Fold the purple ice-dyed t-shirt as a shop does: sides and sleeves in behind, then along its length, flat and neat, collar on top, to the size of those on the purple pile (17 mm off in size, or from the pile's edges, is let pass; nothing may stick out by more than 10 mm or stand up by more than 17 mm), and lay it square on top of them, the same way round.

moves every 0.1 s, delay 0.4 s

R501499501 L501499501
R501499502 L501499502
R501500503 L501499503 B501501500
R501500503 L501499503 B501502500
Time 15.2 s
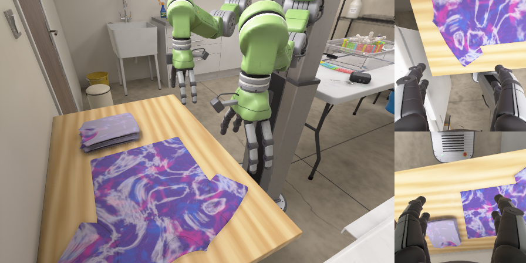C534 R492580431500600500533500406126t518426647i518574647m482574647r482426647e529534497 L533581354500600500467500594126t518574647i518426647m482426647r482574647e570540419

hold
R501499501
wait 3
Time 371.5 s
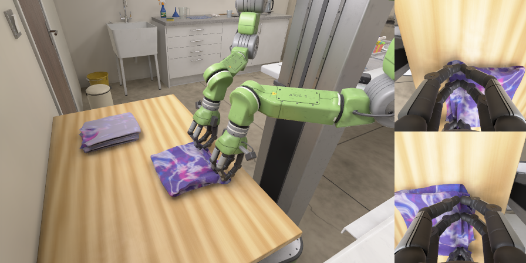C534 R508623410479597489586524544000t519493644i518507644m482507643r482493643e554553486 L525623374480597489413477456000t518505647i518495648m482495648r482505648e610550357

R498492499 L498492499
hold
hold
hold
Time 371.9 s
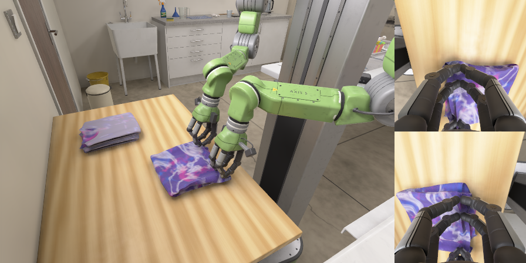C534 R507619410479597489587524544000t519493644i518507644m482507643r482493643e554553486 L525620373480597489413477456000t518505647i518496648m482496648r482505648e610549357

Lt500500499i500501499m500501499r500500499
Lt500501499i500499499m500499499
Lt500501499i500499499m500499499r500501499
Lt500493496i500509495m500509494r500490494
Lt500495498i500506497m500506496r500494497
Lt500496498m500505497
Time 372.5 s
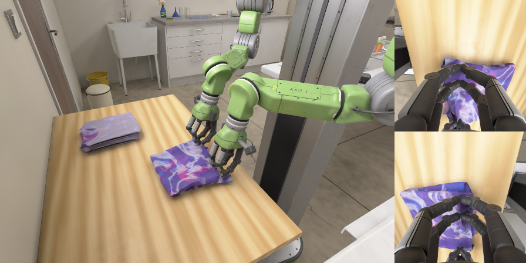C534 R507618410479597489587524544000t519493644i518507644m482507643r482493643e554553486 L524618373480597489413477456000t518506647i518495648m482495648r482506648e610549357

Lt500501500i500500499m500500499r500500499
Lt500506500i500494500m500495500r500506500
Lt500509500i500491500m500492500r500509500
Lt500507500
Lt500503500i500496500
Lt500503500i500496500m500495500r500505500
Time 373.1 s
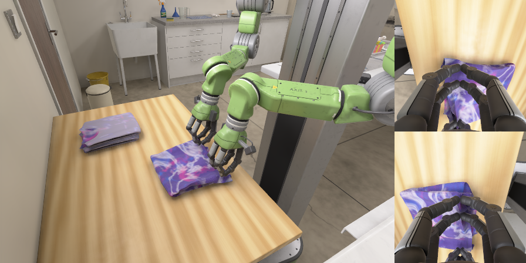C534 R507618410479597489587524544000t519493644i518507644m482507643r482493643e554553486 L524618373480597489413477456000t518507646i518493647m482493647r482507646e610549357

Lt500503500i500496500m500496500
Li500497500
hold
Lt500504500i500496500m500496500r500504500
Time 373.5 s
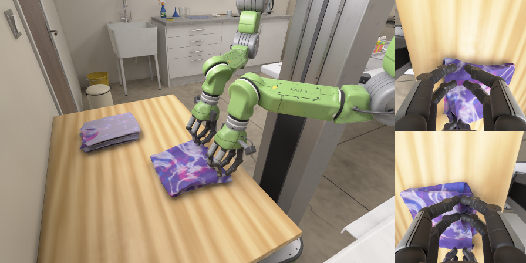C534 R507618410479597489587524544000t519493644i518507644m482507643r482493643e554553486 L524618373480597489413477456013t518515646i518486647m482486647r482515647e610549357

L500500501
hold
Re500499500 L500501502e499505500
L500502502501500499500e499505500
L501503502e499504501
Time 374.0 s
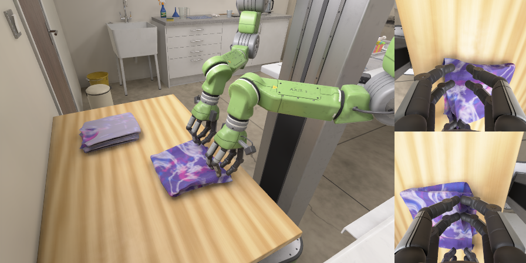C534 R507618410479597489587524544000t519493644i518507644m482507643r482493643e554553486 L524618373480597489413477456022t518519646i518481647m482481647r482519646e610549357

L500503502
L500504502500500499500
L500504501
L500504501
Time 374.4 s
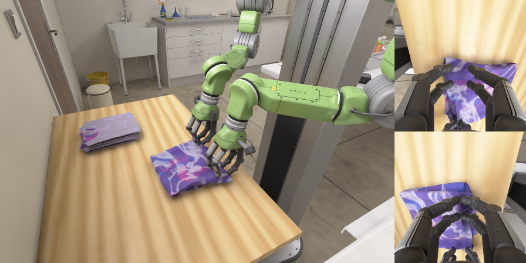C534 R507618410479597489587524544000t519493644i518507644m482507643r482493643e554552486 L524619374481598490413478456026t518521646i518479647m482479647r482521647e610550357

L500505501501500499500
L500505501
L500506501
L500506501
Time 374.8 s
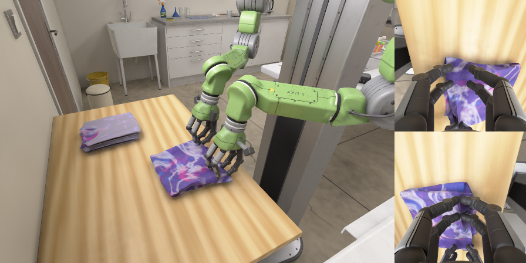C534 R507618410479597489587524544000t519493644i518507644m482507643r482493643e554552486 L524621374482598490413479455026t518521646i518479647m482479647r482521647e609551357

L500505500
L500504500501500499500
L500504500
hold
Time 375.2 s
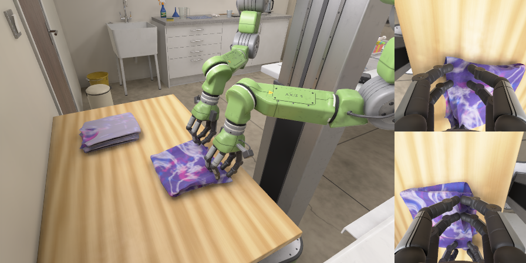C534 R507618410479597489587524544000t519493644i518507644m482507643r482493643e554552486 L524623375482598491413480455026t518521646i518479647m482479647r482521647e608552358

hold
Lt500499500i500501500m500501500r500499500
Lt500496499i500507498m500506498r500494498
Lt500489496i500516494m500516494r500484494
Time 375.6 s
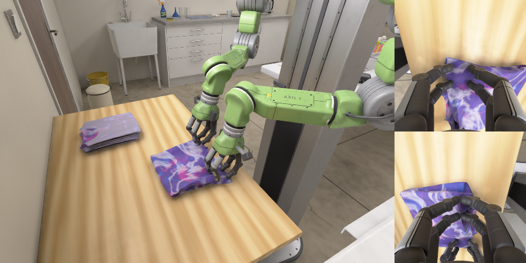C534 R507618410479597489587524544000t519493644i518507644m482507643r482493643e554552486 L524625375483598492413481455026t518521646i518479647m482479647r482521647e608552358

Lt500483494i500524490m500524490r500476490
Li500519492m500519492r500481492
Lt500490496i500514494m500514494r500486494
Lt500494498i500508498m500510497r500490497
Li500506499m500509498r500491498
Li500507498m500509497r500490497
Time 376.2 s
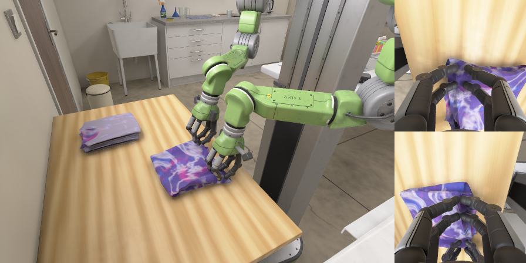C534 R507618410479597489587524544000t519493644i518507644m482507643r482493643e554552486 L524625375483598492413481455003t518511643i518493642m482492642r482508642e608552358

Lt500491497i500511495m500515493r500484493
Lt500490496i500512494m500516492
L500501500t500482491i500523486m500526484r500474484
Lt500480489i500525484m500528482r500472482
Lt500479488i500526483m500529481r500471481
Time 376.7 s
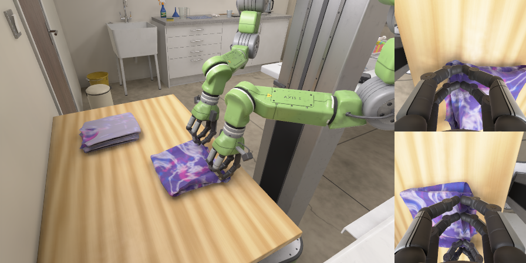C534 R507618410479597489587524544000t519493644i518507644m482507643r482493643e554552486 L524625375483598492413481455000t518508643i518497642m482494643r482507643e608552358

Li500527483r500471481
hold
Lt500479488
Li500527482
L500499500
L500498500m500530480
L500497501
L500496500r500470480
L499494500
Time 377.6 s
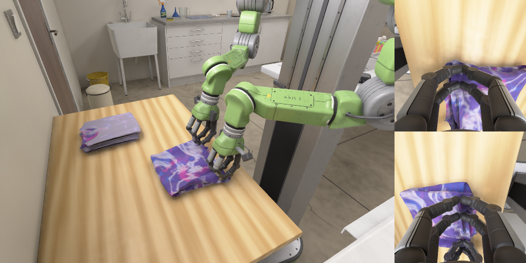C534 R507618410479597489587524544000t519493644i518507644m482507643r482493643e554552486 L524625375483598492413481455000t518507644i518498642m482495643r482505643e608552359

L498492499
L498491499
L498491499
L498492499
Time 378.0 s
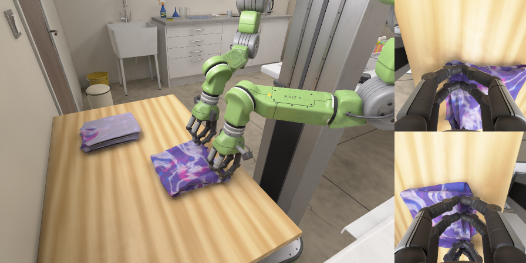C534 R507618410479597489587524544000t519493644i518507644m482507643r482493643e554552486 L524624375483598492413481455000t518507644i518497642m482495643r482505643e608552358

L498494499
L499495500
L499497500
hold
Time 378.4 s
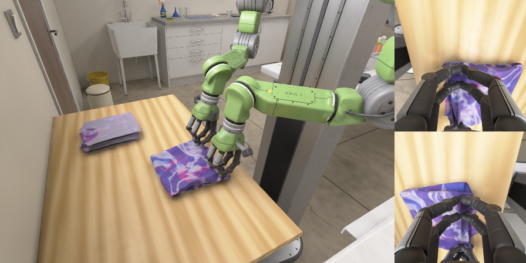C534 R507618410479597489587524544000t519493644i518507644m482507643r482493643e554552486 L524621375483598492413481455000t518507644i518497642m482495643r482505643e608552359

hold
R498497499e500495496 L498497499e499495501
R495493498500500499500 L496494498
R493491496501500498500 L494491497500500499500t500478487
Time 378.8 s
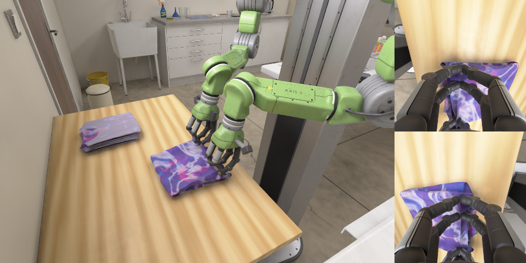C534 R507618410479597489587524544000t519493644i518507644m482507643r482493643e554552486 L523618374483598492413481455000t518507644i518497642m482495643r482505643e607551359

R492492496 L494491496
R491490496501500498500 L492489496501500499500
R491489496501500498500 L492489496501500499500
R490488495502500498500 L491488496501500498500
